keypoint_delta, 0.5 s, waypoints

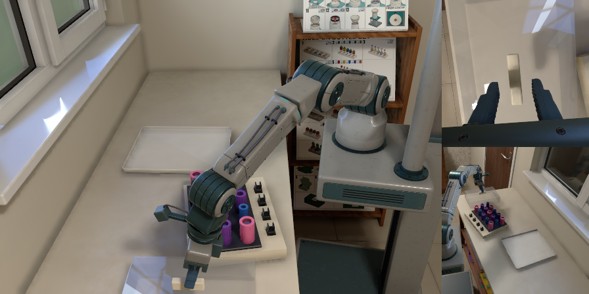R -96 720 646, -26 97 2, 8 0 100, 40. Base. Camera 841, -2 53 85, 100 5 0

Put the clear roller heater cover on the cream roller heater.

R491527500500499500500500500 B500500500
